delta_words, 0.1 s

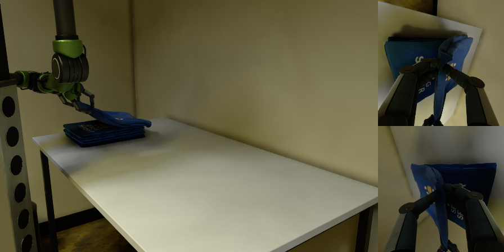R -451 300 1549, 51 77 37, -63 63 -45, 1, tips 0 -7 143, 12 10 146, -12 11 146. L -571 302 1721, 52 78 36, 63 -63 45, 1, tips 0 10 143, 12 -8 145, -12 -8 145. Base. Camera 475, 0 24 97, 100 1 0

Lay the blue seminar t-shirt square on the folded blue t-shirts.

R left 9 down 5 near 6 tipaway 0 close 1t500522487i500479490m500479490 L left 9 down 4 near 7 tipaway 0 close 1t500478488i500518491m500519490 B500500500
